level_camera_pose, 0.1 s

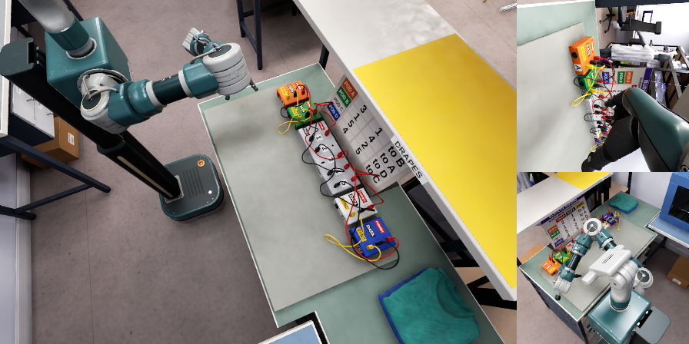R -99 724 624, 26 64 -72, 93 4 38, 69, tips 15 -12 123, 15 101 125, 6 43 74, -10 41 66, -21 40 59. Base. Camera 1723, -5 92 38, 100 5 0
R475681406526564428593504538069t500500500i500500500m500500500r500500500l500500500 B500500500

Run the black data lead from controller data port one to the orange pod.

done
